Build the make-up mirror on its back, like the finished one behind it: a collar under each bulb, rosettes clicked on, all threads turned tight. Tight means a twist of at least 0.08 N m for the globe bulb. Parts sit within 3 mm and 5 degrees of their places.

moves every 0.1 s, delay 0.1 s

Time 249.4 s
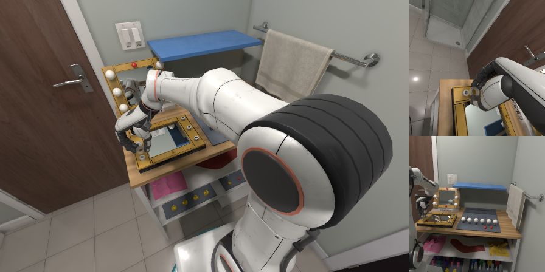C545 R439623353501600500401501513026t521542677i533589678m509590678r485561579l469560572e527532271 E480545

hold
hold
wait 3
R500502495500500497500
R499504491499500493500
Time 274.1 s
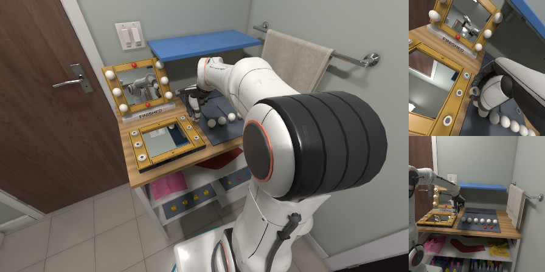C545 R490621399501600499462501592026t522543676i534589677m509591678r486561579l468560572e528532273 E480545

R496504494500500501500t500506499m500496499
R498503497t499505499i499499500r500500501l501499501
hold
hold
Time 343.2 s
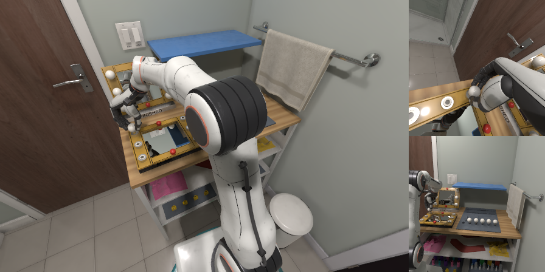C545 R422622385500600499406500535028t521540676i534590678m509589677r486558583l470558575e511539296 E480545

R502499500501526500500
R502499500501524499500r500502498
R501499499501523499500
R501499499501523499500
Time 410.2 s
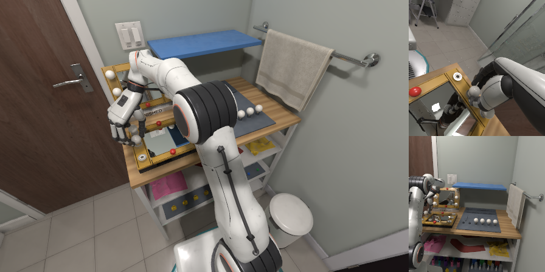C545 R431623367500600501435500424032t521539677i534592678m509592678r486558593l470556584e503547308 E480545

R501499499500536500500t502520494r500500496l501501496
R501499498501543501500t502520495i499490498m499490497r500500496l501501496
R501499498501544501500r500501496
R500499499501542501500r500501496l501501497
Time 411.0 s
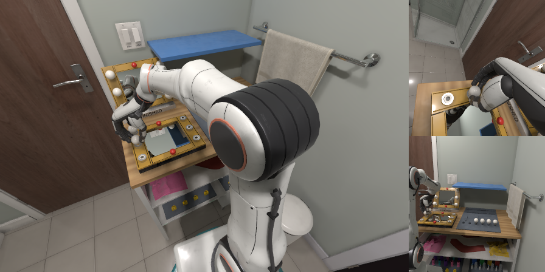C545 R431623367500600499403500524029t521541676i534591678m508591677r486559583l469558575e519534282 E480545

R501500499501525500500
R501500499501524500500r499502498l500501499
R500500499501522499500
R500500499501521499500
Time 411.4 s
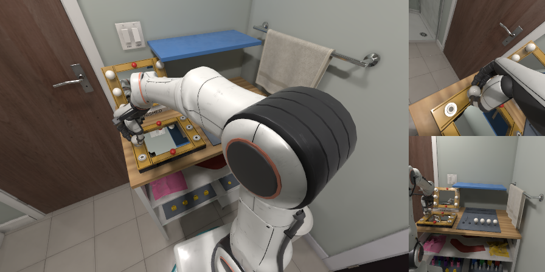C545 R431623366500600499421500562029t521541676i534592678m508591678r486560579l469560572e524532274 E480545

R501500499501521499500
R501500500501521499500
R501500500501522499500
R501500499500523499500
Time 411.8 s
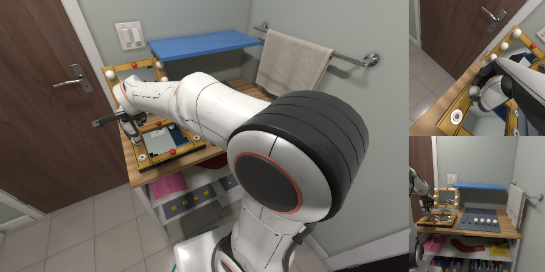C545 R431623366500600499442500581029t521541676i534592678m508591678r486561579l469560572e525532272 E480545

R501500500500524499500
R501500500500524499500
R501500500501526499500
R501500500500534499500
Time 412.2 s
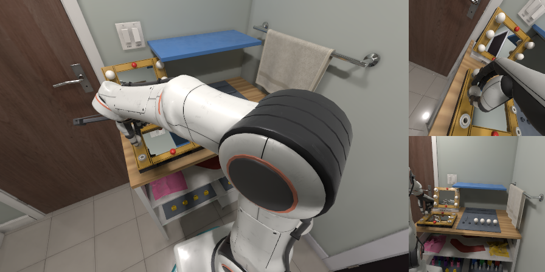C545 R431623367499600500480500598029t521541676i534592678m508591678r486561579l469560572e521532273 E480545

R501500501500541499500
R501500501500545499500
R501499501500548499500
R501499501499548499500
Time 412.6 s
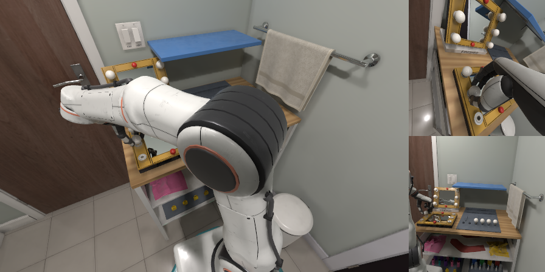C545 R431623367499600501538500593029t522541676i534592678m508591678r486561579l469560572e511535279 E480545

R501499501499548499500
R502499501499544498500t501513497i499494498m500494498
R502499501499539499500t500503500i500499500m500499500
R502499501499530500500t500499500i500501500m500501500
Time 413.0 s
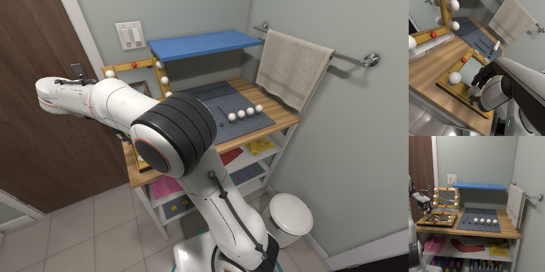C545 R431623367500600501588500547030t521540676i534592678m508591678r486561579l469560572e493543290 E480545

R501499500498516500500i500502500m500502500
R501500500498505499500t501499500i500503500m500502500
Rt501498500i500503500m500502500
Rt501494500i500507500m500507500r500499502l500499502
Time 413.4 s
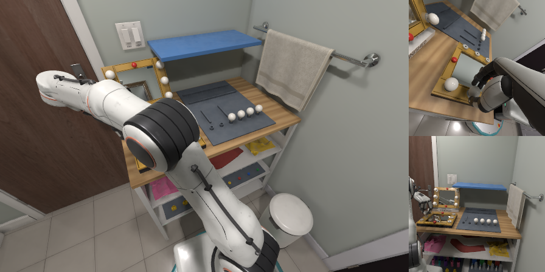C545 R431623367500600500596500526035t521538677i534594678m508594678r486561579l469560572e486549296 E480545

Rt500493500m500507500r501495505l501497507
R501499499500500501500t500495500i500505500r500498508l501498505
Rr500499505l501498507
Rm501501500r500500503l501499506
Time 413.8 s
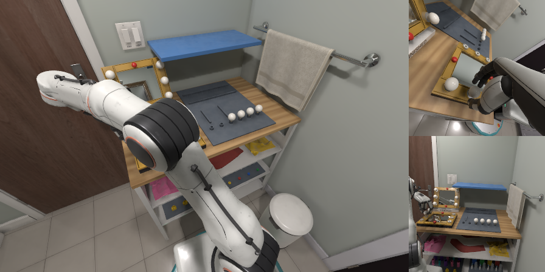C545 R431623367500600500596500527048t522531677i534601678m508601678r486557586l469557578e486549296 E480545

R501499500500496500500r500500503l501498504
R501499500500484500500r500500503l500500502
R502498499500471500500r500500503l500500502
R502498498500461500500r500500503
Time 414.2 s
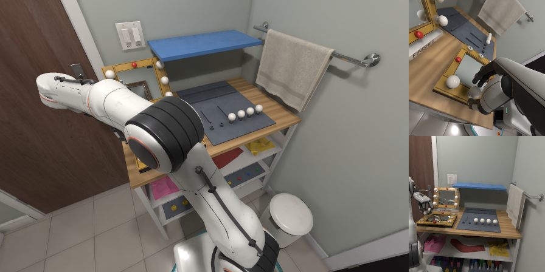C545 R431623367500600500588500548049t522531677i534602678m509601678r486557590l469556584e491545291 E480545

R501498498500455501500r500500503
R500498498500453501500l501500500
R501498498501453501500
R501499498501453502500r500500501
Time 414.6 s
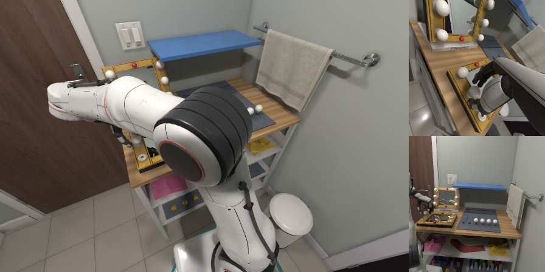C545 R431623367501600499544500590049t522531677i534602678m509602678r486557593l470556585e503538283 E480545

R501499498500452502500
R502498499500456502500
R502498499501466502500
R502498499501473502500
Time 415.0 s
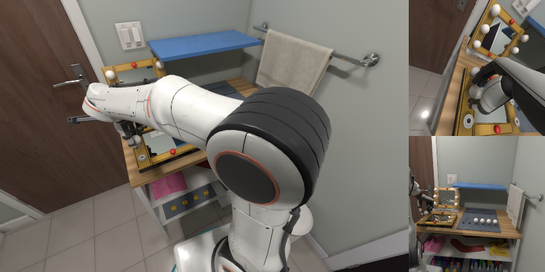C545 R431624367501600499473501596049t522531677i534602678m509602678r486557594l470556585e521532273 E480545

R501498499500475502500
R501498500500476502500
R502498501500478501500
R502499500500478501500
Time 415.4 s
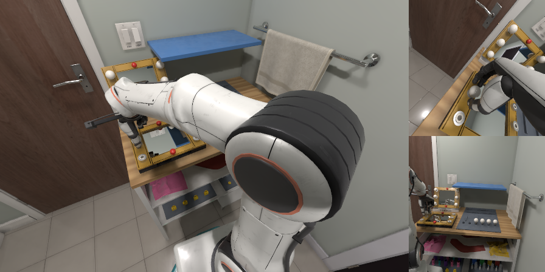C545 R431623366501600500440501580049t522531677i534602678m509602678r486557594l470556585e524532272 E480545

R501499500500478501500
R502499500499479501500
R502499500499479501500
R501499500499477501500
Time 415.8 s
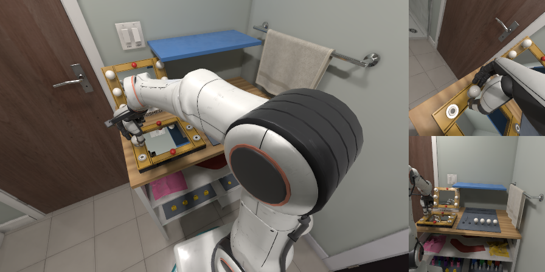C545 R431623366501600500417501556049t522531677i534602678m509602678r486557594l470556585e524532274 E480545

R500499500499476501500
R501500501499475501500
R501499501499474501500
R501499500499471501500
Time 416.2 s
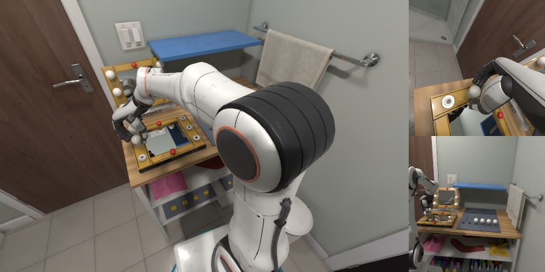C545 R431623367501600501402501521049t522531677i534602678m509602678r486557594l470556585e520534281 E480545

R501499499499467501500
R501499500499464501500t500502500i499499500m500498500
R500499500499460500500t500503500
R501500500498455500500t500509499i499496500m499495499r500500498l500500498
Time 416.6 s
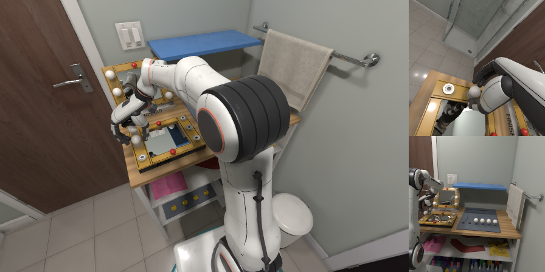C545 R431623366500600502406501467047t522533677i533601678m509600678r486557594l470556585e513538294 E480545

R501500501498457500500t500504500i500496500m500495500r499500500l500499500
R501500501498462499500t500507500i500491500m500491500r500500501l500500501
R500499500498474499500t500499500i501500500m500501500r500500501
R500500499498489499500t500507498i500497499m500498498r500501498l501501498
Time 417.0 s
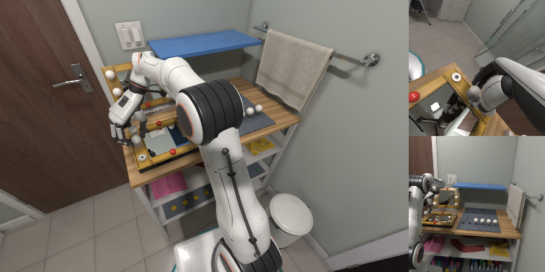C545 R431623367499600501436500423034t522538677i534594678m509594678r486557594l470556585e504547308 E480545

R501500499499505499500t500515496i499495498m500494497r500500496l501500496
R501500499499520499500t501521495i499490498m500490497r500500496l501501496
R501499498500532500500t502517496i499494499m499493498r500500496l501501496
R500499498500541501500t502519495i499493498m499492497r500500496l501501496
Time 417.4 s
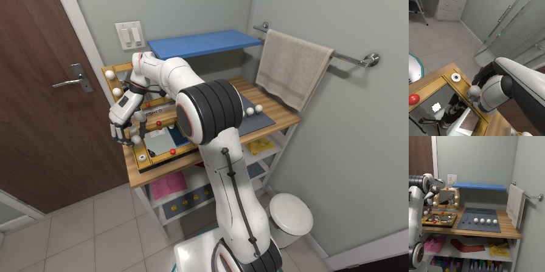C545 R431624367501600500419501441030t521541676i534593677m509593677r486557589l470557580e507543303 E480545

R500499498500545501500r500501496
R500499498501544501500t503521495i499492498m500491498r500501496l500501497
R500499498502541501500r500501496l500501497
R500499499502536501500
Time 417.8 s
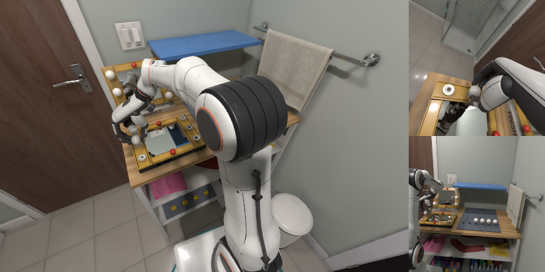C545 R431624367501600499400501502030t521541676i534592677m509592677r486558584l470558576e517535287 E480545

R500499499501531501500r499501497l500501497
R500499499501526500500
R500500499502525500500m500491497r499502498l500501498
R500500499502525500500
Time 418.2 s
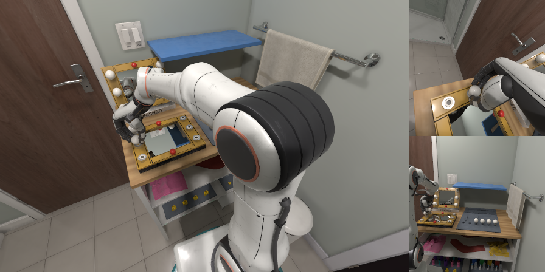C545 R431623367500600499410501543030t522541676i534593677m509592677r486559581l469559573e522533277 E480545

R500500499501523500500
R500500499501522500500t502520494r500502499
R500499499501522500500
R500500499501521500500
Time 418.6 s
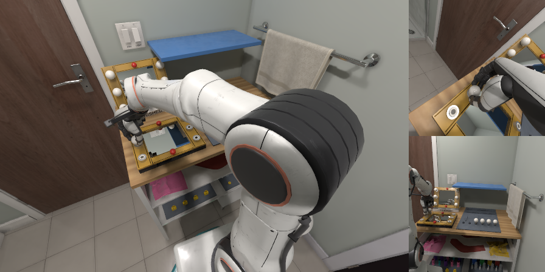C545 R431623366500600499427500569030t522542676i534593677m509593677r486561580l469559573e524532273 E480545

R500500500501521499500
R500500500500523499500
R500500500500524500500
R500500500501524500500
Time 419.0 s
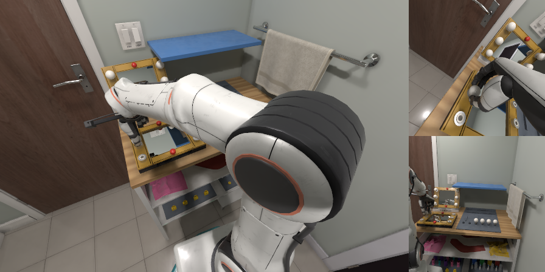C545 R431623366499600499458501591030t522542676i534593677m509593677r486561580l469559572e524532272 E480545

R500500500501525499500
R500499501500531499500
R501499501500539499500
R501499501501544499500
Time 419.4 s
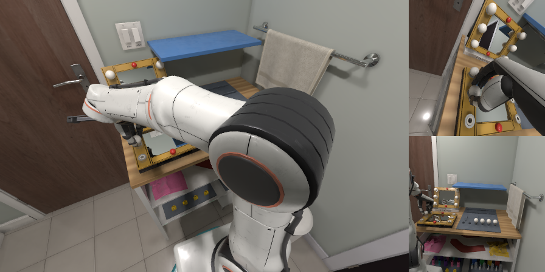C545 R431624366499600499505501600030t522541676i534593677m509592677r486561580l469559572e517533276 E480545

R501499501500547498500
R501499501500548498500
R501499501500548499500
R502499501500547499500t501517495i499493498m500492497
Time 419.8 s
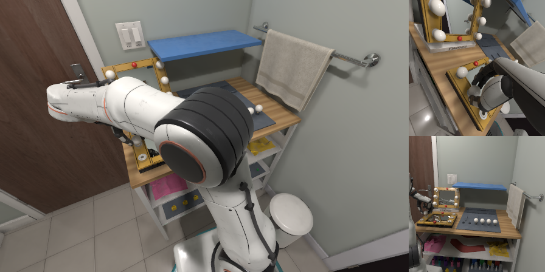C545 R431624366499600500563500578030t522541676i534593677m509592677r486561580l469559572e504537283 E480545

R502499501499542499500t501507498i499497499m500497499
R502499501499536499500t500501500i500501500m500501500
R502499501499523499500t500499500
R502499500500509499500t500499500i500502500m500502500
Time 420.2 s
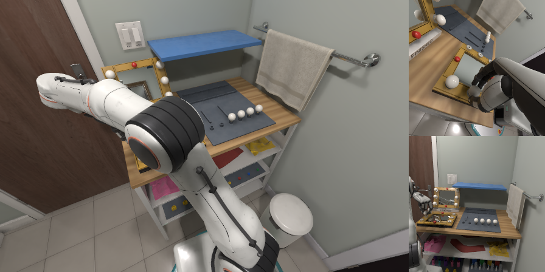C545 R431624367500600500596500528033t522539677i534594677m509593678r486561580l469559572e487549295 E480545

R502499500t500499500i500503500m500503500
Rt501496500i500505500m500505500r500500501l500500501
R501499500499500500500t500493499i500506500m500507500r500500504l500500504
Rt500494500r500496508l500499505
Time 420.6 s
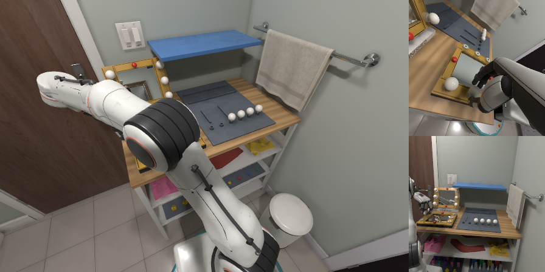C545 R431624367500600500596500527041t522536677i534598677m509597678r486561581l469559573e486549296 E480545

Rt499497500r500498505l501498505
Rr500496506l502496506
R501499499500489500500r500498505l501497505
R501499499500475500500l501498504
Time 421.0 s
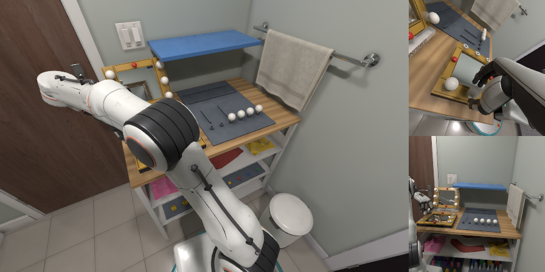C545 R431624367500600500596500529049t521531676i534601677m509602678r486557589l470556581e486549296 E480545

R501498498500464501500r500500503l500500503
R501498499500457501500r500501502
R501498498501454501500r500501502
R501499498501453501500
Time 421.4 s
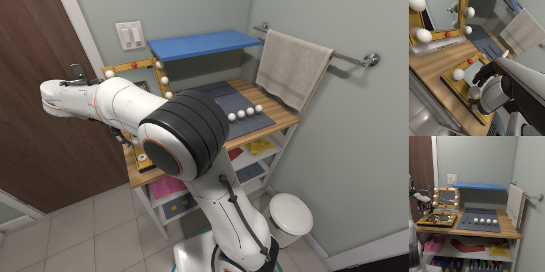C545 R431624367501600499558500582049t521531676i534601677m509602678r486557593l470555584e501538284 E480545

R501499498500453502500
R501498498500452502500
R502498498501452502500
R502498498501461502500
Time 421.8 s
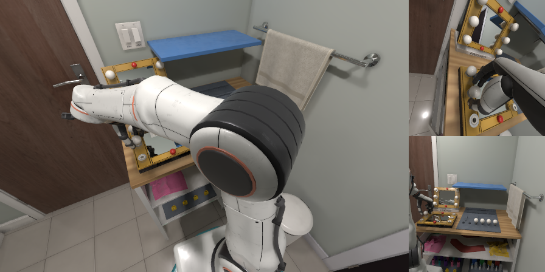C545 R431624367501600499498501600049t521531676i534601677m509602678r486557594l470555584e515534277 E480545

R502498499500471502500
R501498500500475502500
R501499500500476502500
R501498500500477502500
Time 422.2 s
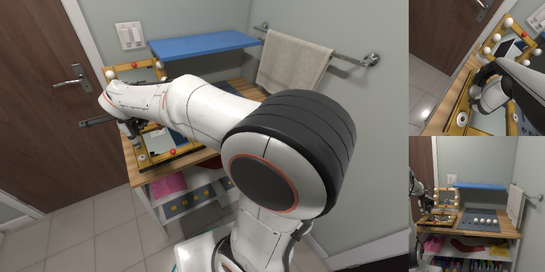C545 R431624366501600499450501587049t521531676i534601677m509602678r486557594l470555584e524532272 E480545

R502499500500478501500
R502499500500479501500
R501499500500479501500
R501499500500479501500
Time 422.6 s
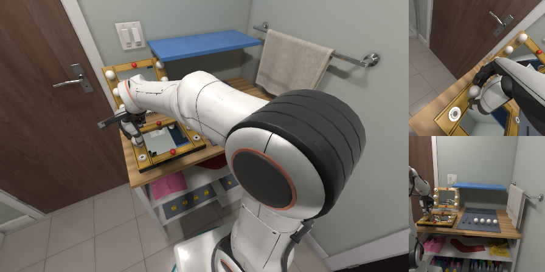C545 R431624366501600500427501569049t521531676i534601677m509602678r486557594l470555584e524532272 E480545

R501499500499478501500
R502499500499476501500
R501499500499475501500
R500499500499475502500
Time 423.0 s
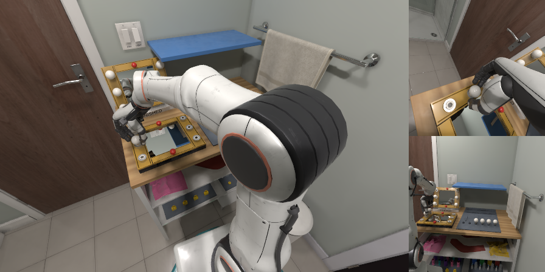C545 R431624366501600500408501539049t521531676i534601677m509602678r486557594l470555584e522533276 E480545

R501499500499473501500
R502499500499468501500
R501499500499465501500
R501500501499461500500t500503500i500498500m500497500
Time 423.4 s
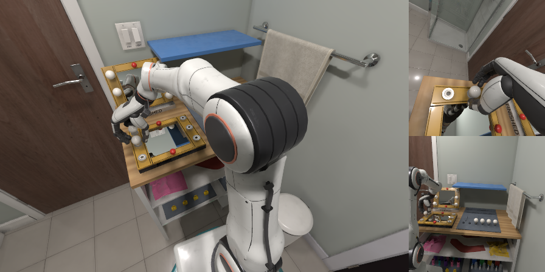C545 R431623366500600501401500489049t521531676i534601677m509602678r486557594l470555584e516536289 E480545

R501500500498457500500t500505500i500500501m500498500r500500499
R501500500498456500500t500502500i500500501r499500500
R500499501498460499500t500505500i500494500m500494500r499500500
R500499500498469499500t500510501i500488500m500489501r500500501
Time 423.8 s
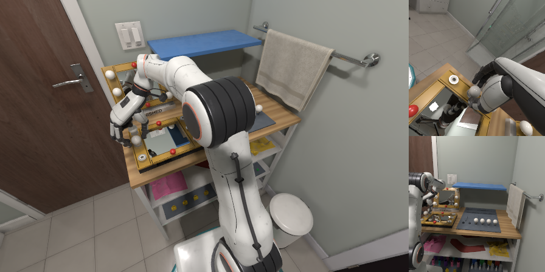C545 R431624366499600501423500437044t522535676i534600678m509599678r486557593l470555584e509542302 E480545

R501500499499483499500t500503500i500495500m500497500
R501500499499498499500t500506498i499498499m500499499r500500498l501500499
R501500499499515499500t501514495i499496498m500496497r500500496l501501496
R501499499499528500500t502521494i499492497m499492496r500500496
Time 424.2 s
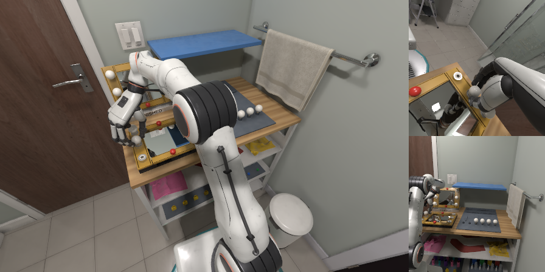C545 R431624367500600500431500428032t522540676i533592677m509594677r486557592l470556583e505546307 E480545

R501498498500537500500t502519495r500500496l501501496
R501498498501544500500t502519495i499491498m500491497r500500496l501501496
R501498498501545501500r500501496
R501498498501541502500r500501496l500501497
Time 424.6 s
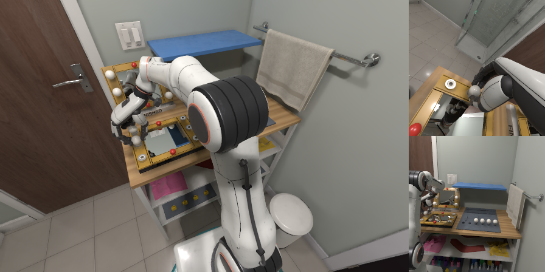C545 R431624367501600499402501481030t522541676i534591677m509593677r486557587l470557578e514537293 E480545

R500498498502538501500r500501496l500501497
R500498498502533500500
R500498498502528501500t501520495r500501496l500501497
R500499498501525501500
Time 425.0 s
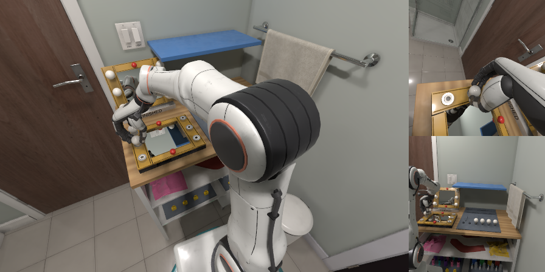C545 R431624367500600499405501531030t522541676i534591677m509593677r486558582l470558574e521533280 E480545

R500499498501525500500
R500499499501524499500r499502499l500501499
R500499499501522500500
R500499499501521500500
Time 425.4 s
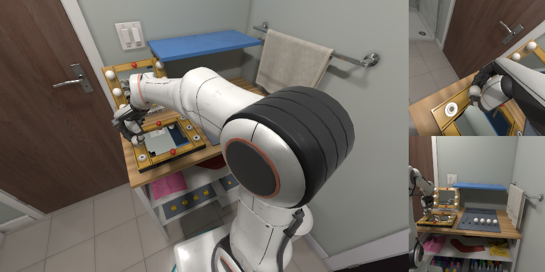C545 R431624366500600499420501560030t521541676i534591677m509593677r486559580l469560573e523532275 E480545

R500499499501521499500t502519494r500502499
R500499499501521499500
R500499499501522500500
R500499499501524500500
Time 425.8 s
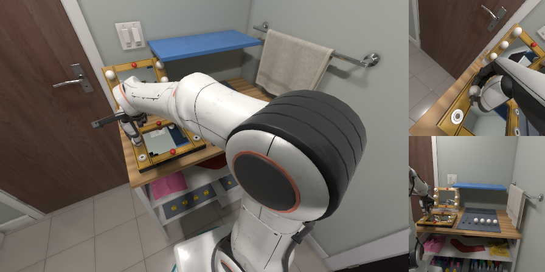C545 R431624366500600499443501582030t521541676i534591677m509593677r486561579l469560572e524532272 E480545

R500499500501525499500
R500499500501524499500
R500498500501527499500
R500498500500536499500
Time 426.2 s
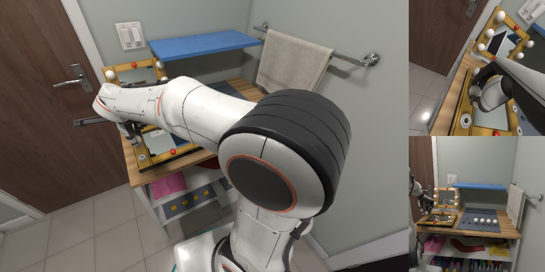C545 R431624366499600500483500599030t522541676i534591677m509593677r486561579l469560572e521532273 E480545

R500499501500542499500
R500498501500546499500
R501498501500548498500
R501498501500548498500
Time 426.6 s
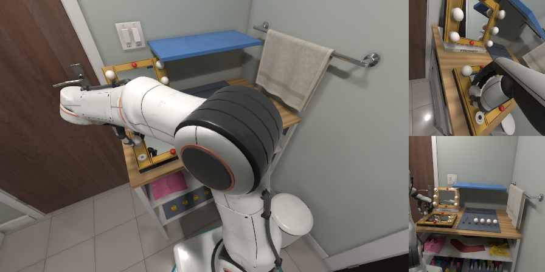C545 R431624367499600500541501591030t522541676i534591677m509593677r486561579l469560572e510535279 E480545

R501498501500548499500
R502498501499544499500
R502498501499538499500t504520495m499491497
R502498500499529499500
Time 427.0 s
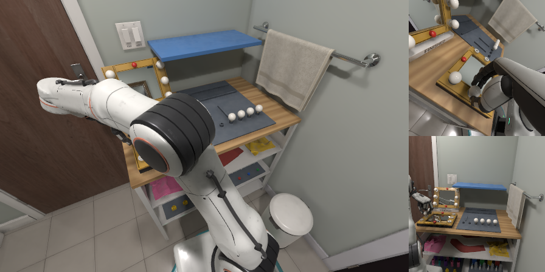C545 R431624367499600501592500540029t515541675i535590677m509593677r486561579l469560572e489546293 E480545

R502498499499515500500t511520495
hold
hold
Rt505511498i498497499m500495498
Rt500501500i500499500m500499500
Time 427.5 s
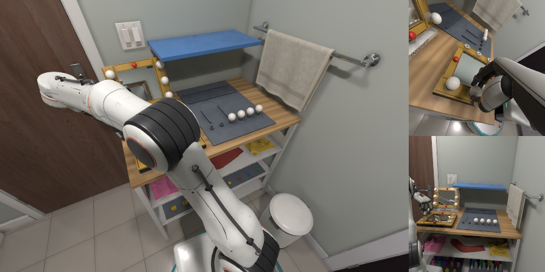C545 R431624367500600500596500529028t518542676i535589677m509594677r486561579l469560572e486549295 E480545

Rt499499500i500501500m500501500
Rt499499500i500501500m500502500
Rt499499500i500502500m500503500
Rt499498500i500502500m500503500
Rt501494500i499507500m500504500r500499502l500499502
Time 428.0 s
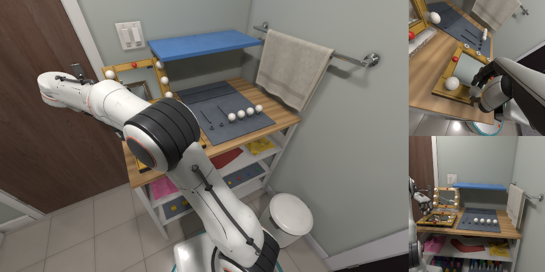C545 R431624367500600500596500528034t518539676i535593678m509596678r486561579l469560572e486549296 E480545

Rt502494500i499507500r500500506l501497507
Rt503496500r500498506l500498505
Rr500495506l501498507
R502494500i500501500m500501500r500497506l500500504
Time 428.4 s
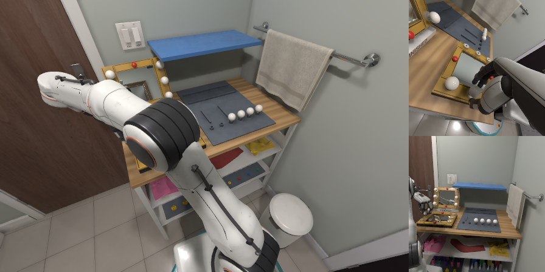C545 R431624367500600500596500527045t520533676i534600678m509600677r486560586l469557578e486549296 E480545

R502483500r500499507
R503475501499497500500l501500502
R506477503498492501500
R510482508496488502500l501499502
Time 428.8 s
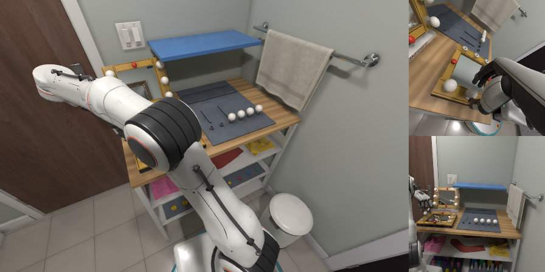C545 R431618367500600499596501529046t521533676i534600678m509600678r486557593l469557582e487548295 E480545

R515483512494484503500
R520484515494483503500
R524485517495483503500l500499501
R526488519495482503500
